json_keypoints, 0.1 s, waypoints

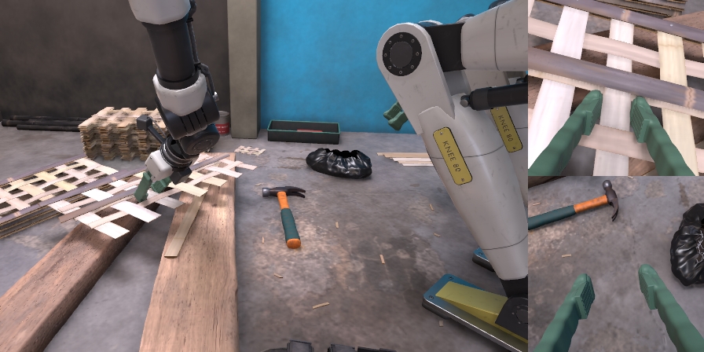R 401 -132 237, 42 41 -81, 72 -70 2, 50. L 646 425 113, 65 14 -74, 23 -97 1, 31. Camera -146 745 535, 70 -58 -42, -64 -77 0
{"right": {"points": [350.4, -181.3, 334.2, 375.8, -107.3, 236.7, 426.1, -156.3, 237.8]}, "left": {"points": [568.0, 408.0, 201.8, 652.1, 400.6, 112.9, 640.7, 450.0, 112.4]}}

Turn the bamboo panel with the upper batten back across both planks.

{"right": {"points": [340.6, -206.2, 342.5, 365.4, -132.3, 244.7, 415.8, -181.3, 245.8]}, "left": {"points": [580.9, 387.5, 201.6, 658.2, 412.8, 112.8, 649.2, 431.0, 112.5]}}
